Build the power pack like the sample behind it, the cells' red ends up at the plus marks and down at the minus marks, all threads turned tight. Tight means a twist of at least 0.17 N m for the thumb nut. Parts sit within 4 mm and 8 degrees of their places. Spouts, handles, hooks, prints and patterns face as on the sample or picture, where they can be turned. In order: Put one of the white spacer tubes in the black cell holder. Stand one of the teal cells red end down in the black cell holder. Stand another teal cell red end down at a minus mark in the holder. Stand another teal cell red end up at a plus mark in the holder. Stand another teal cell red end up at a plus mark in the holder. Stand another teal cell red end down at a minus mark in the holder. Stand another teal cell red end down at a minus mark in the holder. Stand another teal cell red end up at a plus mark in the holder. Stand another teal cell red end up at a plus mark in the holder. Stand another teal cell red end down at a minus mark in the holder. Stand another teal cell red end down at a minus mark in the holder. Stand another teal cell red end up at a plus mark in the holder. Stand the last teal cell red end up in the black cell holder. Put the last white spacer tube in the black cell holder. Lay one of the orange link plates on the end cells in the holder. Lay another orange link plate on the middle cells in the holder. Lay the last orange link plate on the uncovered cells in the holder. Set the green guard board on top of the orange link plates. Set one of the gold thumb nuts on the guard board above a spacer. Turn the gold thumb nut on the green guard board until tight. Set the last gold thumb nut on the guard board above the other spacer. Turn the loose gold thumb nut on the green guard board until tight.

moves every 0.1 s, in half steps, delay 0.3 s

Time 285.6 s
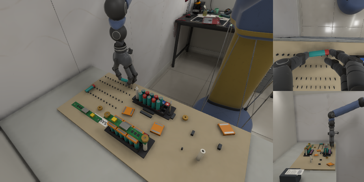C543 R478622410500600500580500441053t500461677i515542678m485530677e504497507

R524496492500462500500
R524496492500462500500
R524496495500462500500e499492491
R524496495500462500500
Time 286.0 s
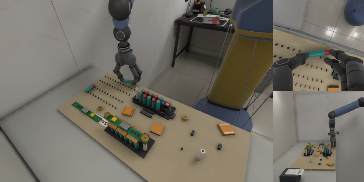C543 R482622408501600500594499466053t500461677i515542678m485530677e504497507

R524496492500464500500
R524498492500464497500
R524496492499462498500
R524496492500462500500
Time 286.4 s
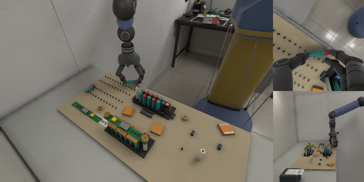C543 R487622407501600500600499495053t500461677i515542678m485530677e504495505

R524496492500462500500
R524496492499462498500e499508488
R524496492499462498500e499512491
R525496494500462500500
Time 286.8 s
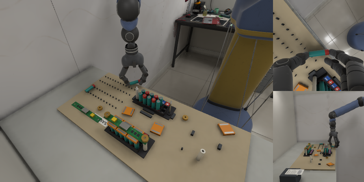C543 R492622405501600501596498527053t500461677i515542678m485530677e504495503

R524496495500462500500
R524498495500462500500
R522498494499464498500
R518496494499472498500
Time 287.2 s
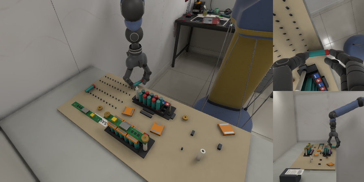C543 R497622403502600501584498554053t500461677i515542678m485530677e503496502

R509496499500486500500
hold
hold
R507500500500492500500
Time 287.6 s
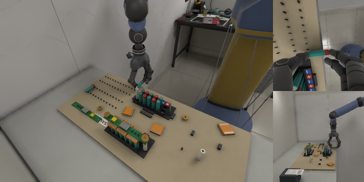C543 R500622402502600501572498569053t500461677i515542678m485530677e503496501

R513506498500486500500
R510510497500488500500
R506512498
R503510500
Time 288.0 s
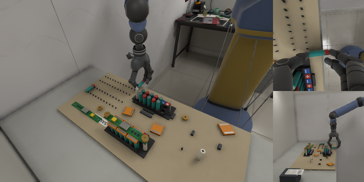C543 R501623402502600501569498572053t500461677i515542678m485530677e503496500

R503506500
hold
hold
hold
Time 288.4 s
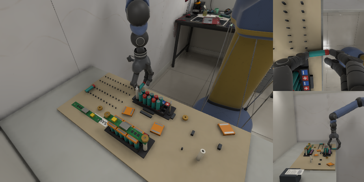C543 R501626401502600502566497575053t500461677i515542678m485530677e503497499

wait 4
Rt500504499i500493499
Rt500501500i500499500
Rt500498500i500501500m500502500
Rt500497500i500502500m500503500
Rt500496500i500503500m500505500
Rt500493500i500506500m500511501
Rt500493500i500504500m500512501
Rt500494500i500500499
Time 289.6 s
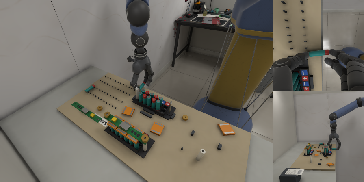C543 R501626401502600501566498575056t500459677i515544679m485531677e503497499

Rt500498500i500497500
Rt500501500m500502500
R501494502e500494497
R501488502
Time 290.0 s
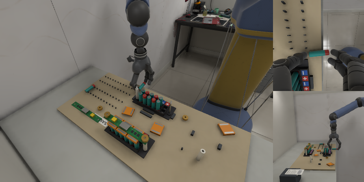C543 R501626401502600501566498575071t500452677i515548678m485543678e503497499

R503482500
R503476500t500501500
R503476500
R503480500t500501500
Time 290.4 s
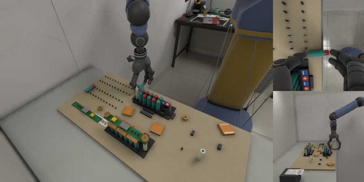C543 R501626402502600501566498575070t500452677i515545678m485544678e503496499

R503488500
R503492500
hold
hold
